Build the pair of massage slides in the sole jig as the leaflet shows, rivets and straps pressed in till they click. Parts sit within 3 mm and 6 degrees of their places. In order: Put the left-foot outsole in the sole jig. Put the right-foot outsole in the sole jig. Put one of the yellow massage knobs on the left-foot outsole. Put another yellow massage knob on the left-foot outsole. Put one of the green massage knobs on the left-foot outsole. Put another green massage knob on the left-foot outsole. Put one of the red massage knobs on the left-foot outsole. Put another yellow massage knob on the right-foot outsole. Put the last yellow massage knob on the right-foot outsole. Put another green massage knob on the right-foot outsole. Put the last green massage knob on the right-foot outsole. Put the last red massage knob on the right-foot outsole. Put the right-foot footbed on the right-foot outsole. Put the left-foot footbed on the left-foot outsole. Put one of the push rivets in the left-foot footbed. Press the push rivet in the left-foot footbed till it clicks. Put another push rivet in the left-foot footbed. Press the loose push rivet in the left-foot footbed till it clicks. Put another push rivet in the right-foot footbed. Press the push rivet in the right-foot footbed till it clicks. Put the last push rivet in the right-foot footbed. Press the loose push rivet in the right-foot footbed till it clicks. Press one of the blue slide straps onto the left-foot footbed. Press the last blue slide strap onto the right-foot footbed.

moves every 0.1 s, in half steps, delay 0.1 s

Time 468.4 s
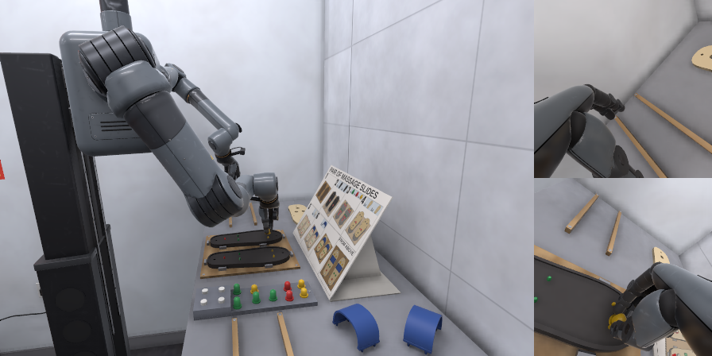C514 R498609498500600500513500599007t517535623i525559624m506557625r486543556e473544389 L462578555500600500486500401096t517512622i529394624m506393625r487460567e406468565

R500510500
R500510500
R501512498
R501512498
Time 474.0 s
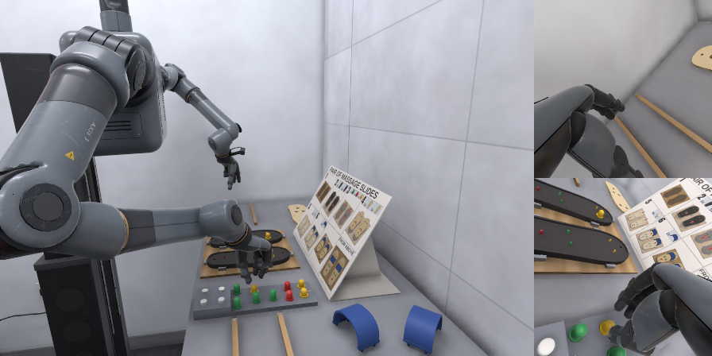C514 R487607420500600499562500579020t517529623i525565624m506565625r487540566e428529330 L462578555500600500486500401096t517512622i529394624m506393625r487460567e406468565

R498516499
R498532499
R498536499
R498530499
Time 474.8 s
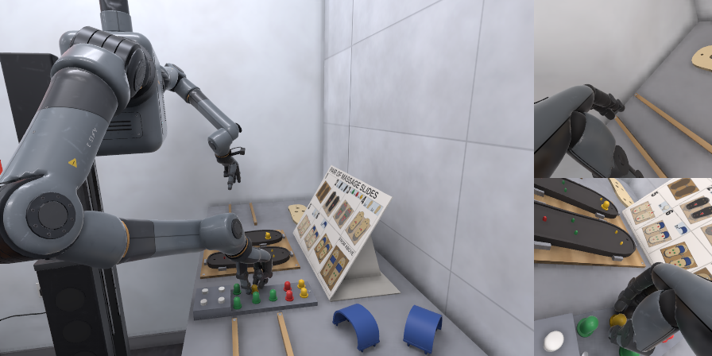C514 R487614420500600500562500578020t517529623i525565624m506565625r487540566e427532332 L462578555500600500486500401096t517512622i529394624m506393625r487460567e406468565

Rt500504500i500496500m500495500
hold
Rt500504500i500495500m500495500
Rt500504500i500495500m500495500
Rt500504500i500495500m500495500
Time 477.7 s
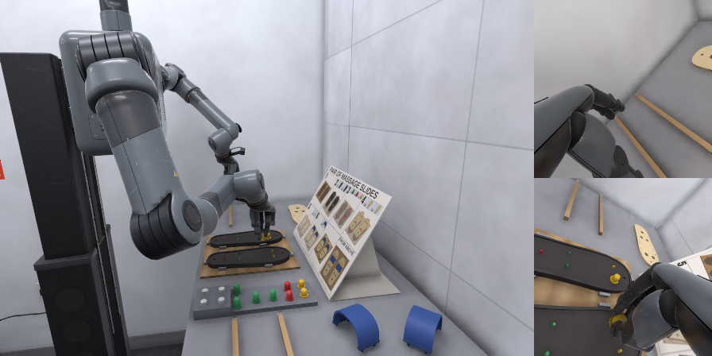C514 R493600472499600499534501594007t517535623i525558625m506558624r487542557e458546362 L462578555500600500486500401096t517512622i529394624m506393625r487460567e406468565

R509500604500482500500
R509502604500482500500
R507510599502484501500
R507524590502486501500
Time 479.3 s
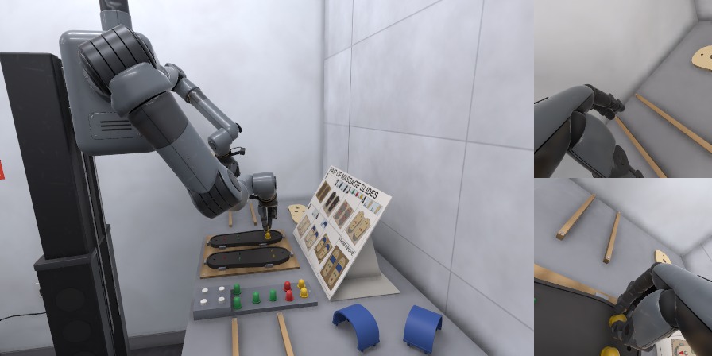C514 R497610507500600500514500599007t517535623i524558624m506558624r486543557e471543399 L462578555500600500486500401096t517512622i529394624m506393625r487460567e406468565

R500510500
R500512500
R499512497
hold
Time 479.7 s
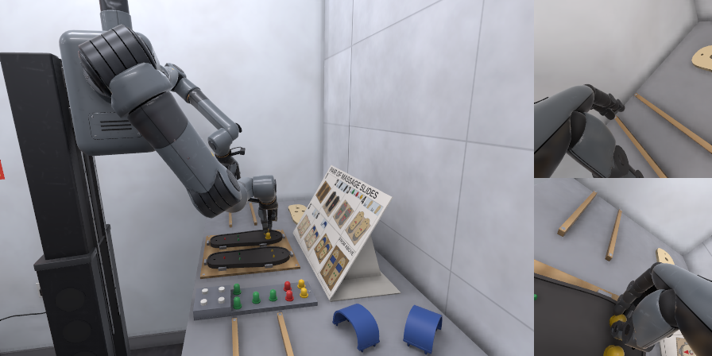C514 R497613507500600500514500599007t516535623i524558624m506558624r486543556e471543400 L462578555500600500486500401096t517512622i529394624m506393625r487460567e406468565

R500500500
hold
R501500498
R501500498
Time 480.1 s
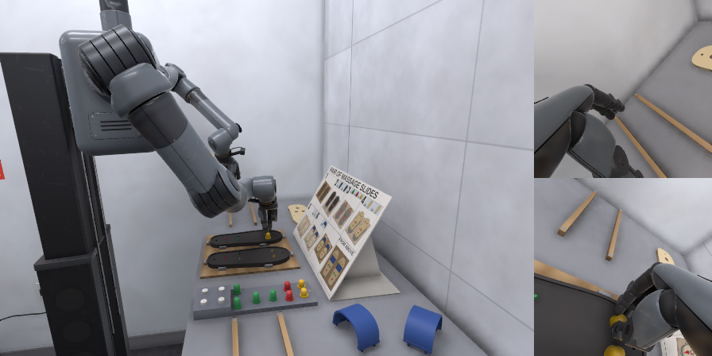C514 R497613507500600500514500599007t516535623i524557624m506558624r486543556e471543400 L462578555500600500486500401096t517512622i529394624m506393625r487460567e406468565

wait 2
Rt501509497i500496498m500495498
Rt500502500i500499500m500499500
Rt500499500i500501500m500501500
Rt500499500i500501500m500502500
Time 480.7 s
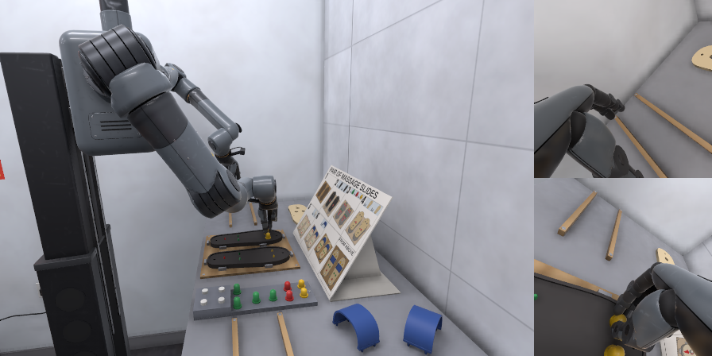C514 R497613507500600500514500599007t516534623i525558624m506558625r486543556e471543400 L462578555500600500486500401096t517512622i529394624m506393625r487460567e406468565

Rt500498500i500502500m500502500
Rt500498500i500503500m500503500
Rt500496500i500504500m500504500
Ri500504500r500500501
Rt500498500m500503500r500499505
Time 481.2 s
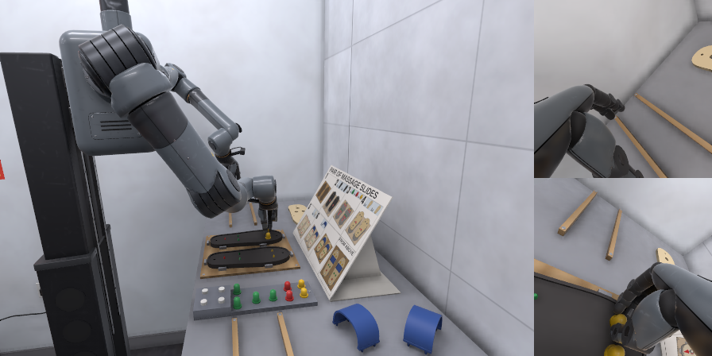C514 R497613507500600500514500599014t516531623i525561624m506562625r486543556e471543400 L462578555500600500486500401096t517512622i529394624m506393625r487460567e406468565

Ri500502500
R500498500r500499505
R500496500r500499505
R501490498
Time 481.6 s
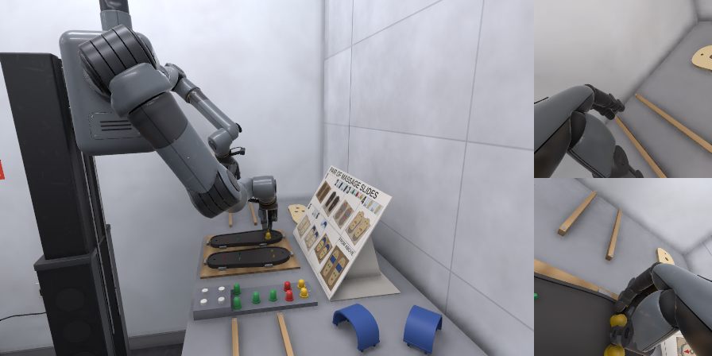C514 R497613507500600500514500599019t516529623i525564624m506565625r487542561e471543400 L462578555500600500486500401096t517512622i529394624m506393625r487460567e406468565

R499474497r500499504
R499460487500498500500
R499456458500492500500r500499502
R496464429500488500500
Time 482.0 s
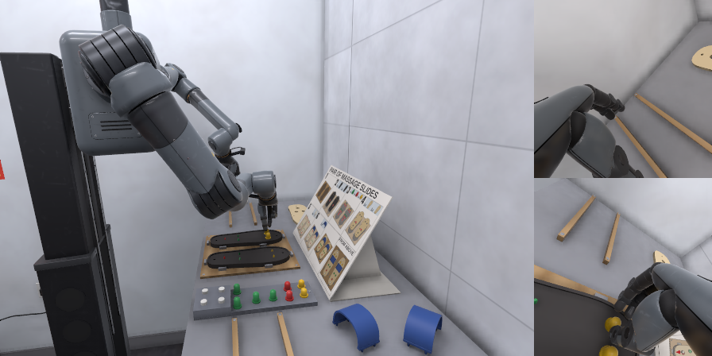C514 R496607506500600500514500599020t516529623i525565624m506565625r487541566e472543397 L462578555500600500486500401096t517512622i529394624m506393625r487460567e406468565

R495478411500486500500
R494490402499484502500
R494496397499484502500
R493500399499484502500
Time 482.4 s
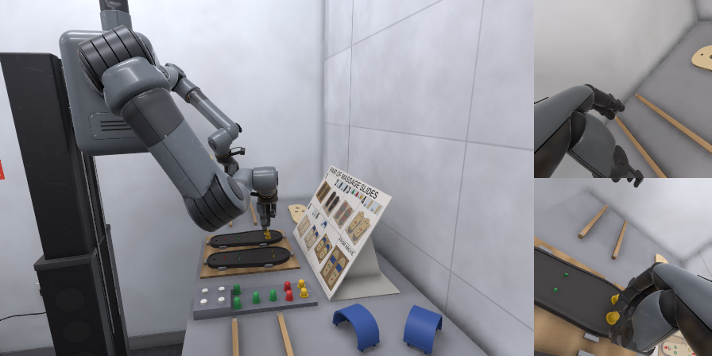C514 R495602488500600500504500600020t516529623i525565624m506565625r487540567e475542378 L462578555500600500486500401096t517512622i529394624m506393625r487460567e406468565

R493502399499484502500
R493500399497484501500
R494502397497484501500
R494502397500484500500
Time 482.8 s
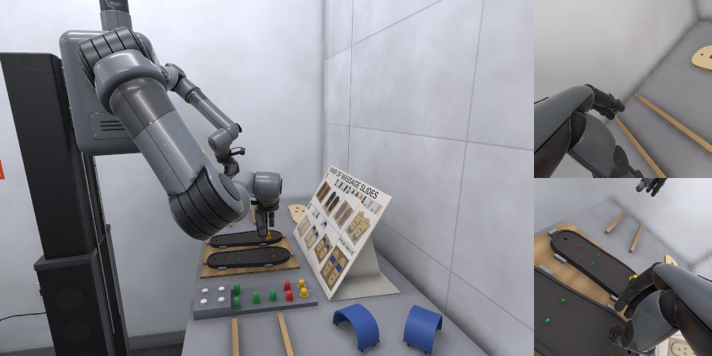C514 R494601466500600500492500600020t516529623i525565624m506565625r487540567e475536358 L462578555500600500486500401096t517512622i529394624m506393625r487460567e406468565

R494502397500484500500
R493502399499484502500
R493500399499484502500
R493500399499484502500
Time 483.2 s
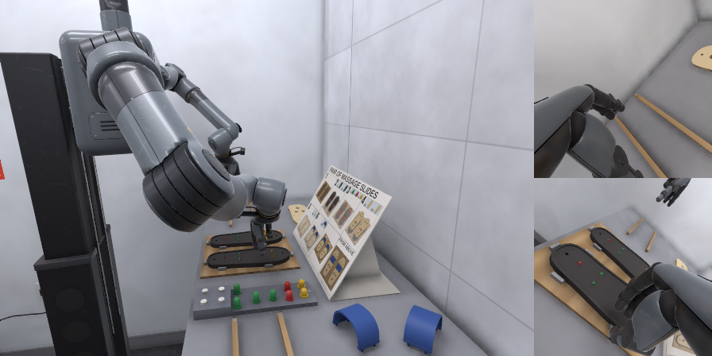C514 R492601443501600500480500598020t516529623i525565624m506565625r487540567e474524340 L462578555500600500486500401096t517512622i529394624m506393625r487460567e406468565

R496502398499484502500
R495506400499484502500
R495512411499486502500
R497518427497488501500
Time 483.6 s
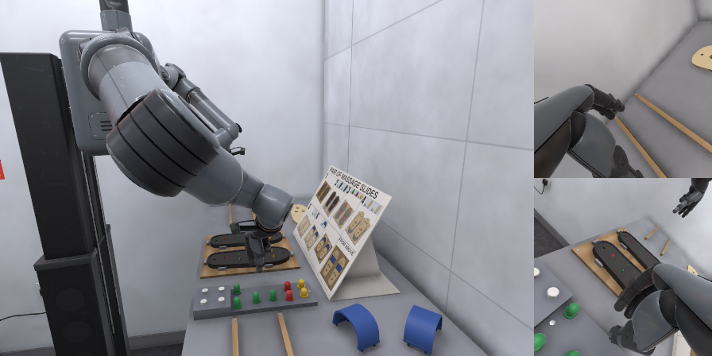C514 R491601424500600501470499595020t516529623i525565624m506565625r487540567e471508328 L462578555500600500486500401096t517512622i529394624m506393625r487460567e406468565

R499524452498492499500
R500526476500496500500
R499516491
hold
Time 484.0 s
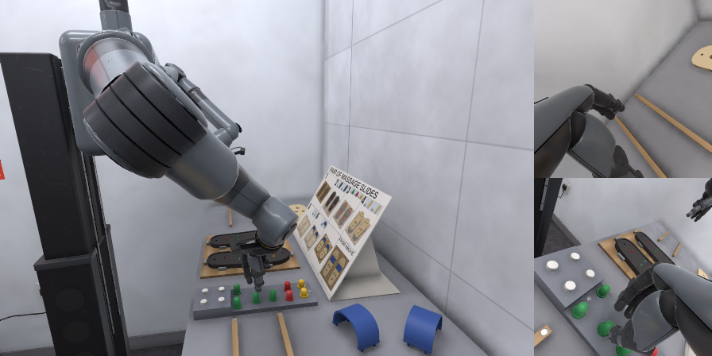C514 R489606410500600501462500593020t516529623i525565624m506565625r487540567e470504326 L462578555500600500486500401096t517512622i529394624m506393625r487460567e406468565

hold
R500514500
R500530500
R498534499
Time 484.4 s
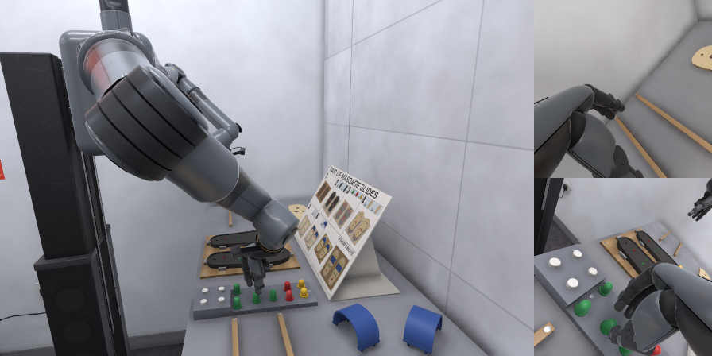C514 R490607410500600500462500593020t516529623i525565624m506565625r487540567e470505326 L462578555500600500486500401096t517512622i529394624m506393625r487460567e406468565

R498528499
R500514500
hold
R500500500
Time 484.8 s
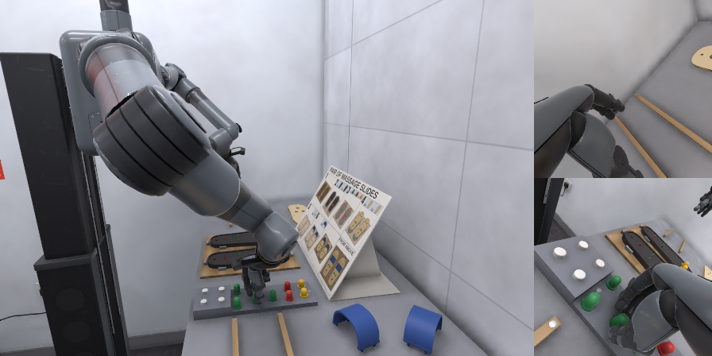C514 R489614409500600500462500593020t516529623i525565624m506565625r487540567e470509328 L462578555500600500486500401096t517512622i529394624m506393625r487460567e406468565

hold
Rt501502500i500498500m500497500
Rt501505500i500496500m500495500
Rm500495500
Rt500504500i500496500m500495500
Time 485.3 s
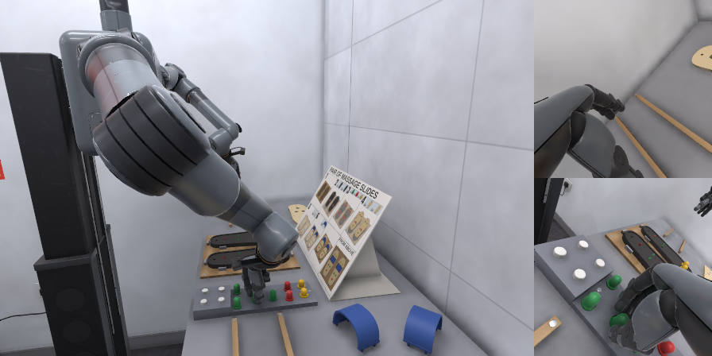C514 R489614409500600500462500593016t517531623i525563624m506563625r487540567e470509328 L462578555500600500486500401096t517512622i529394624m506393625r487460567e406468565

Rt500504500i500496500m500495500
Rt500499500i500496500m500500499
Ri500496500
Rt500504499i500499500m500497499
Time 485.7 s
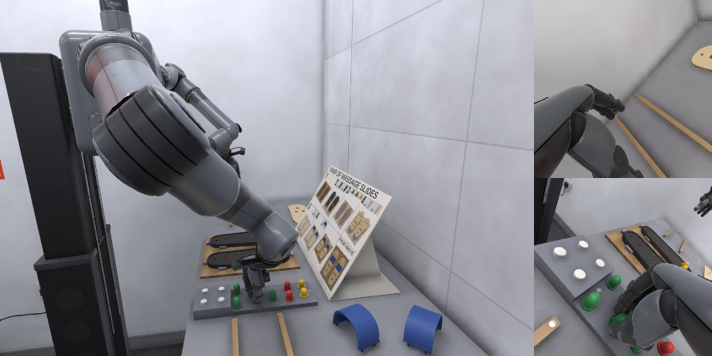C514 R489614410500600500462500593010t517533624i525559625m506559625r487540567e470509328 L462578555500600500486500401096t517512622i529394624m506393625r487460567e406468565

Rt501511497i500498499m500493498r500500498
Rt501512497r500500497
Rt501512497i500496498
Rm500494498r500500497
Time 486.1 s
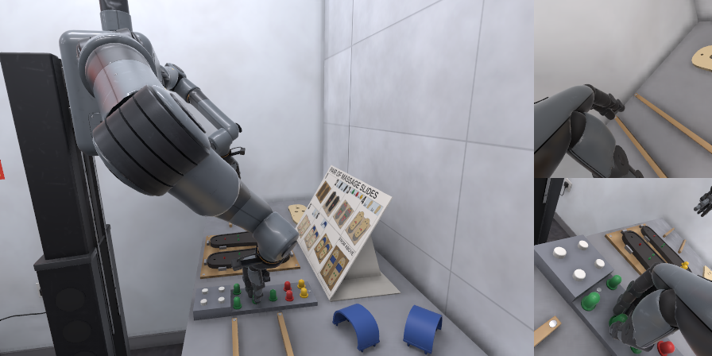C514 R489614409500600500462500593008t517534623i525558625m506559625r487540565e470509328 L462578555500600500486500401096t517512622i529394624m506393625r487460567e406468565

Ri500495498r500500497
Rm500493497
Rr500500497
R500496500
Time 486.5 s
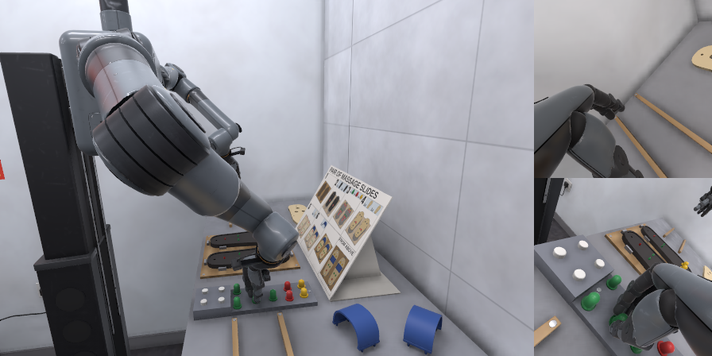C514 R489614409500600500462500593007t518535624i525558624m506559625r487540562e470509328 L462578555500600500486500401096t517512622i529394624m506393625r487460567e406468565

R500480500
R499462506t500511496r500501497
R493452532
R485454559
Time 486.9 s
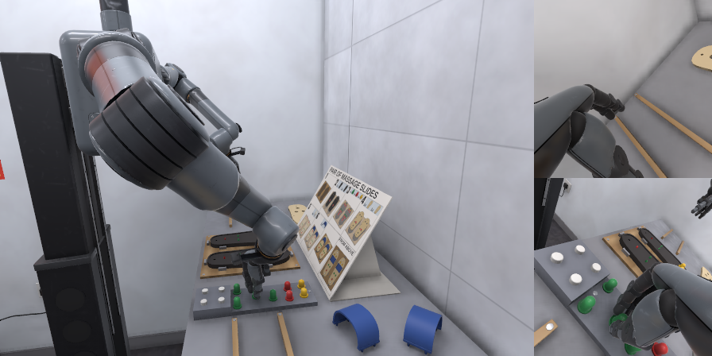C514 R489609410500600500462500593007t518535624i524558624m506558625r487540559e470507327 L462578555500600500486500401096t517512622i529394624m506393625r487460567e406468565

R480468583
R478484595r500501499
R479492600
R477496599
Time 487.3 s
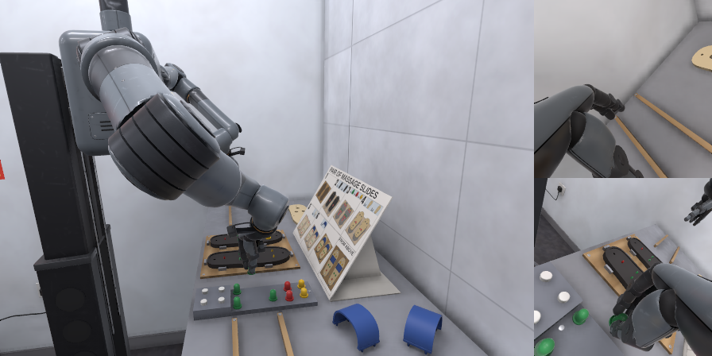C514 R486602427500600500462500593007t518535623i525558624m506558625r487541557e472513331 L462578555500600500486500401096t517512622i529394624m506393625r487460567e406468565

R477498599m500492497r500501500
R476498601t500513496m500491496
R477500599t500514495i500494498
R475500598
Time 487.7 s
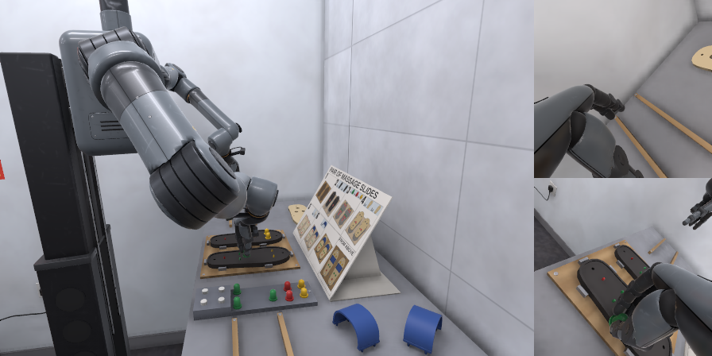C514 R482602446500600500462500592007t518535623i525558624m506558625r486543557e476527345 L462578555500600500486500401096t517512622i529394624m506393625r487460567e406468565

R475498598
R477498599500502500500
R477500599
R478502597
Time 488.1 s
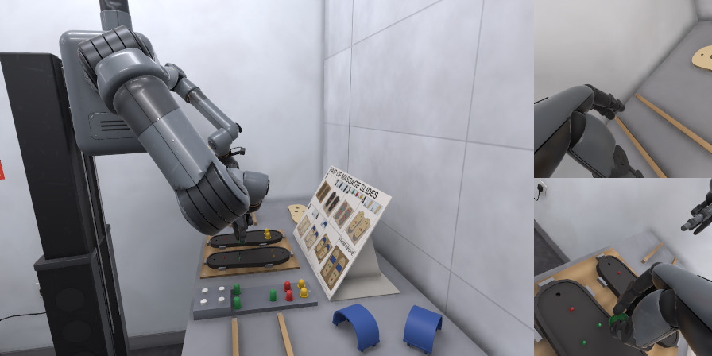C514 R476602471499600499462501593006t518535623i524558624m506558625r486543557e477537364 L462578555500600500486500401096t517512622i529394624m506393625r487460567e406468565

R476508590
R480516576
R488524549
R494526524t499514495m500490495
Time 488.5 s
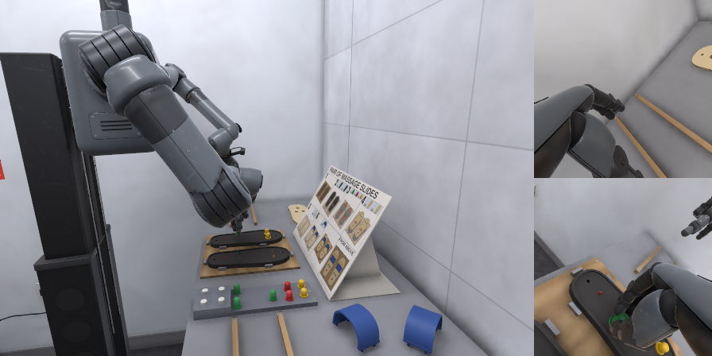C514 R472604491500600499463501593006t518535623i524558624m506558625r486543557e477541383 L462578555500600500486500401096t517512622i529394624m506393625r487460567e406468565

R499518508
hold
hold
hold
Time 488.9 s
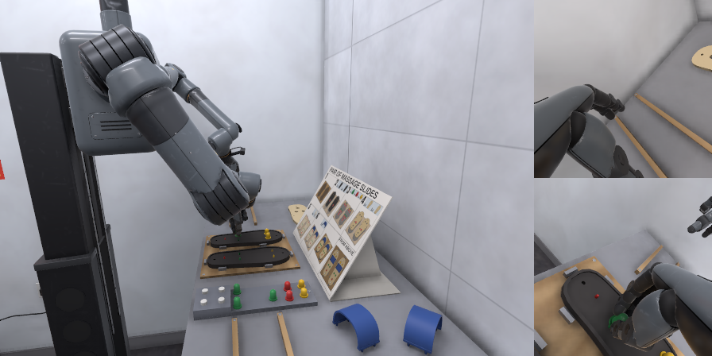C514 R471608495500600499463500593006t517535623i524558624m506558625r486543557e476542387 L462578555500600500486500401096t517512622i529394624m506393625r487460567e406468565

hold
R500504500
R500510500
R500512500
R500512500
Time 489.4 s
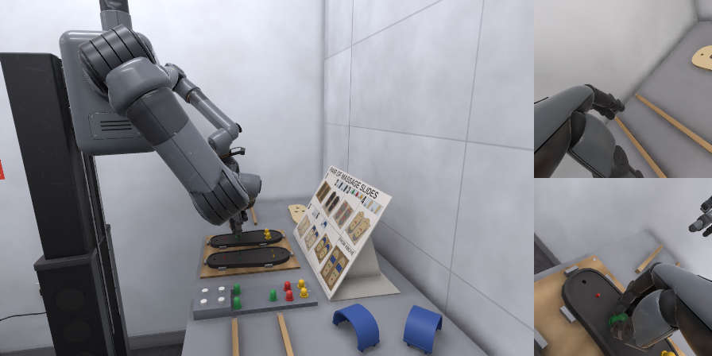C514 R471609494500600499463500593006t517535623i524558624m506558625r486543557e476542387 L462578555500600500486500401096t517512622i529394624m506393625r487460567e406468565

R500510500
R501510498
R499510497
R498508499
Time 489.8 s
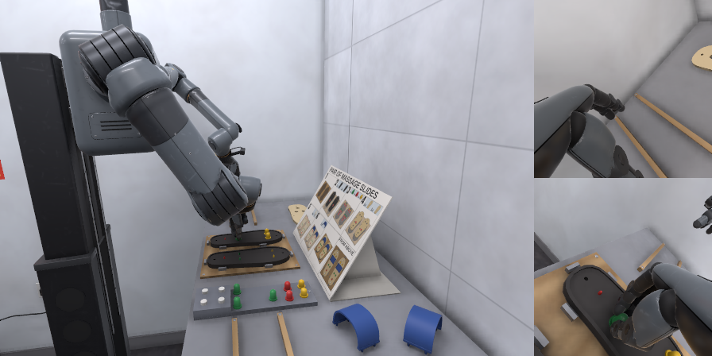C514 R471611495500600500463500593006t517535623i524558624m506558625r486543557e475543387 L462578555500600500486500401096t517512622i529394624m506393625r487460567e406468565

R498504499
hold
hold
Rt499510497i500496499m500492496
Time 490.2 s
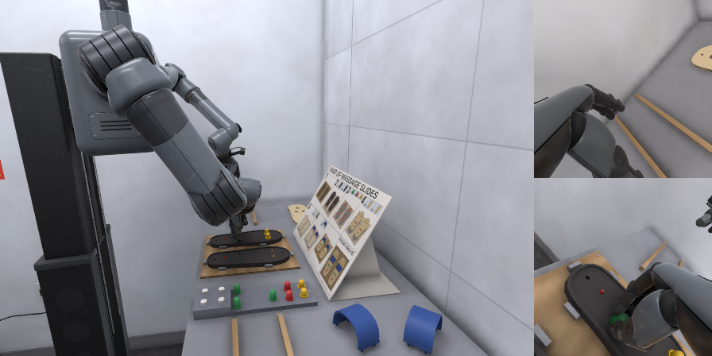C514 R471612494500600500463500593006t517535623i524558624m506558624r486543557e475543387 L462578555500600500486500401096t517512622i529394624m506393625r487460567e406468565

Rt500503499i500499500m500497499
Rt500499500i500501500m500501500
Rt500499500i500502500
Rt500499500i500502500m500502500
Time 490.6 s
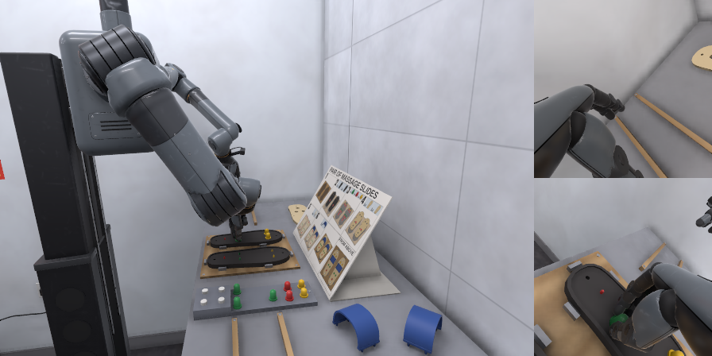C514 R471613494500600500463500593008t517534623i524558624m506558624r486543557e475543387 L462578555500600500486500401096t517512622i529394624m506393625r487460567e406468565

Rt500498500i500503500m500502500
Rt500496500i500504500m500504500
Rm500504500
Rt500498500m500504500r500500501
Ri500501500m500502500r500499505
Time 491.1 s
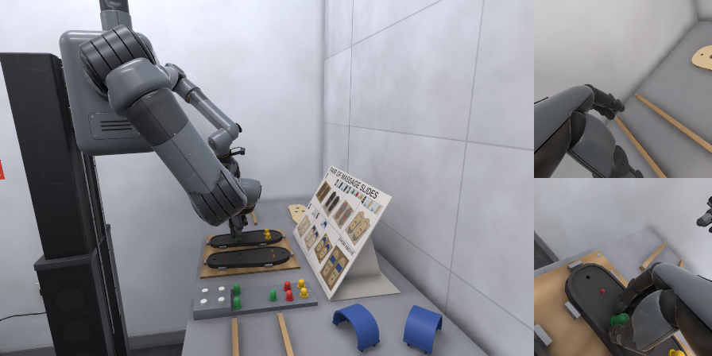C514 R471613494500600500463500593017t517529623i525563624m506564624r486543557e475543387 L462578555500600500486500401096t517512622i529394624m506393625r487460567e406468565

Ri500501500
R500498500t500499500i500502500r500499505
R500492500r500499505
R501476498
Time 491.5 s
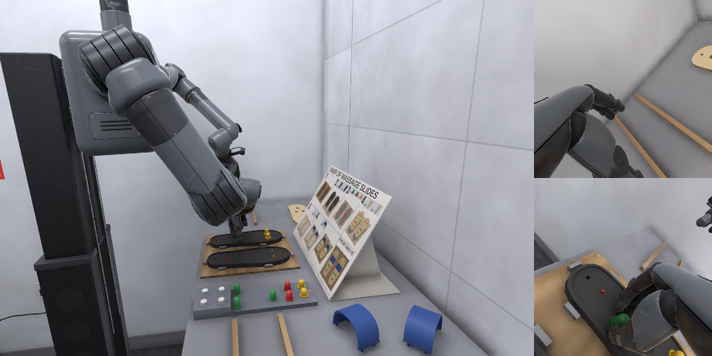C514 R471613494500600500463500593019t517529623i525564624m506565624r487542562e475543387 L462578555500600500486500401096t517512622i529394624m506393625r487460567e406468565

R504462491r500499504
R515458465
R525462437
R530476415
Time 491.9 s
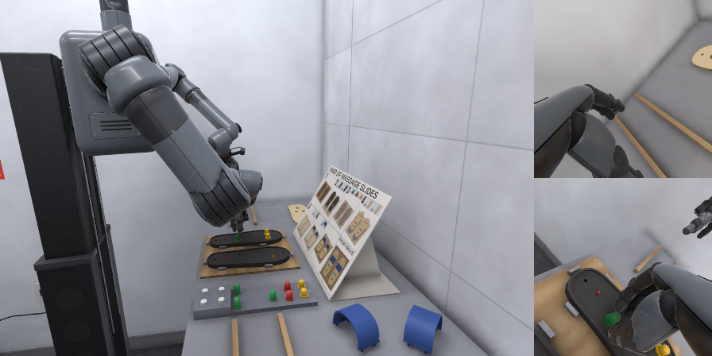C514 R472605491500600500463500593020t517529623i525565624m506565624r487541566e477541383 L462578555500600500486500401096t517512622i529394624m506393625r487460567e406468565

R534488406
R535496404
R535500404
R535502404
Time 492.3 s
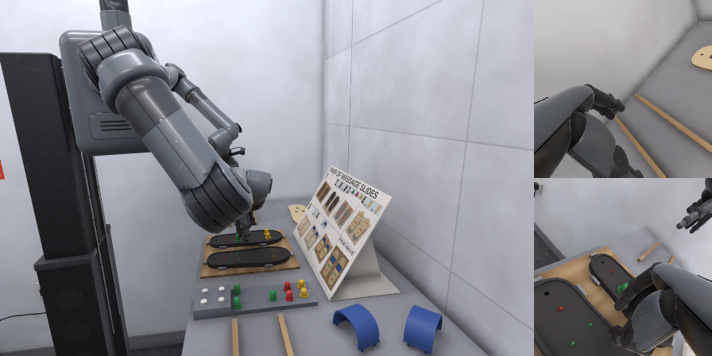C514 R480602469500600500463500593020t517529623i525565624m506565624r487540567e479536364 L462578555500600500486500401096t517512622i529394624m506393625r487460567e406468565

R534502406
R536500407
R535500404
R535500404
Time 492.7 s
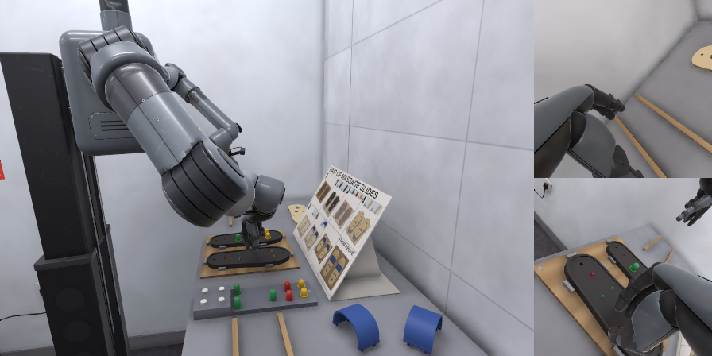C514 R486602450500600500463500593020t517529623i525565624m506565624r487540567e478526347 L462578555500600500486500401096t517512622i529394624m506393625r487460567e406468565

R535500404
R536500407
R536504407499498502500
R533510414
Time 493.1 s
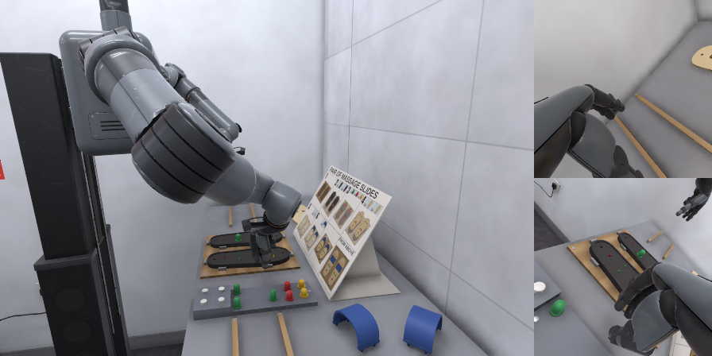C514 R494601429500600500463500593020t517529623i525565624m506565624r487540567e475514334 L462578555500600500486500401096t517512622i529394624m506393625r487460567e406468565

R528516425
R520524450
R509526473
R504516491
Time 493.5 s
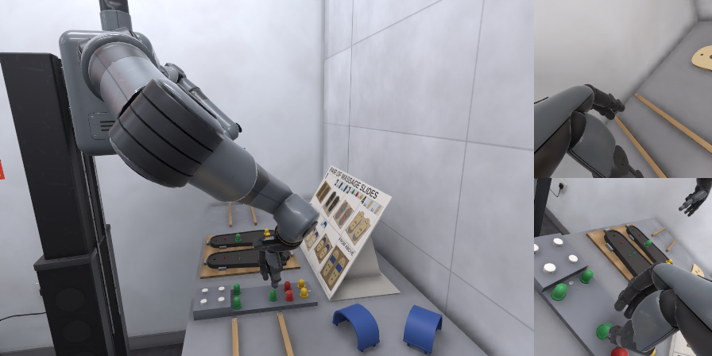C514 R500605412499600500462499593020t517529623i525565624m506565624r487540567e473508329 L462578555500600500486500401096t517512622i529394624m506393625r487460567e406468565

R501506498
hold
hold
R500514500
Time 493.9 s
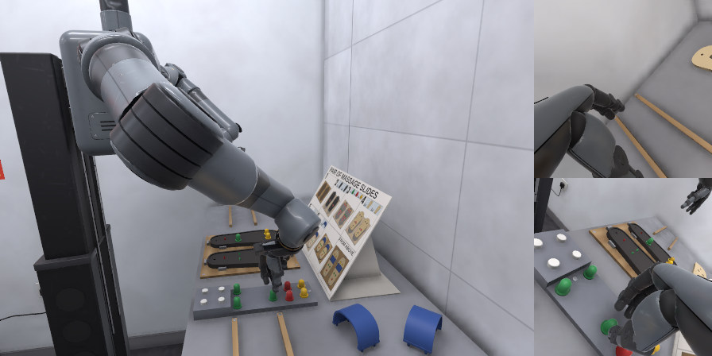C514 R500607411499600500462500593020t517529623i525565624m506565624r487540567e473508329 L462578555500600500486500401096t517512622i529394624m506393625r487460567e406468565

R500528500
R500530500
R499526502
R498516499
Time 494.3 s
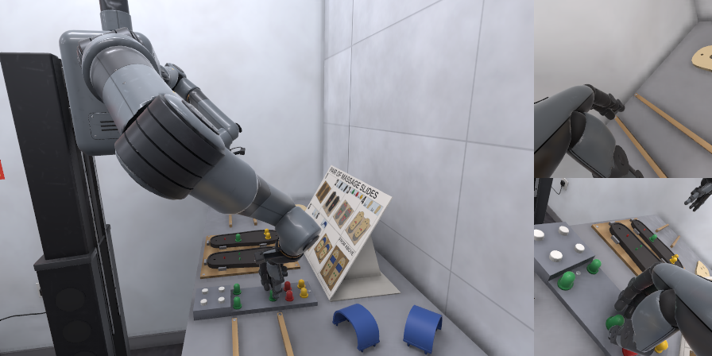C514 R500612411499600500462500593020t517529623i525565624m506565624r487540567e473511331 L462578555500600500486500401096t517512622i529394624m506393625r487460567e406468565

hold
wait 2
Rt500502500i500499500m500497500
Rt500504500i500497500m500495500
hold
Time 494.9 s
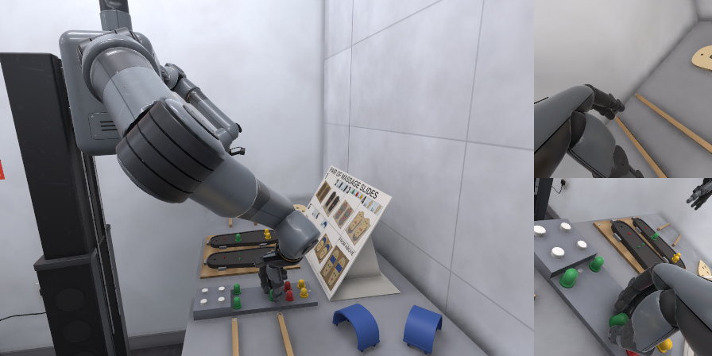C514 R500614411499600500462500593020t517529623i525565624m506564624r487540567e473513332 L462578555500600500486500401096t517512622i529394624m506393625r487460567e406468565

Rt500504500i500497500m500495500
Rt500504500i500497500m500495500
Ri500497500m500495500
Rt500499500i500497501m500500499
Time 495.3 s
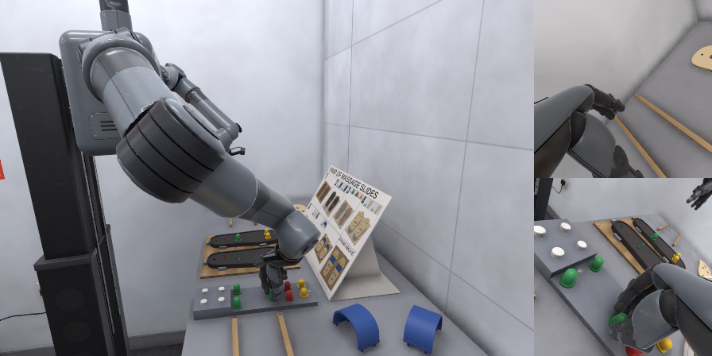C514 R500614411499600500462500593011t517533624i525562624m506559625r487540567e473513331 L462578555500600500486500401096t517512622i529394624m506393625r487460567e406468565

Ri500496500m500501499
Rt500502499i500501500m500498499
Rt500509498i500499499m500495499r500500499
Rt501514496i500497498m500493498r500500497
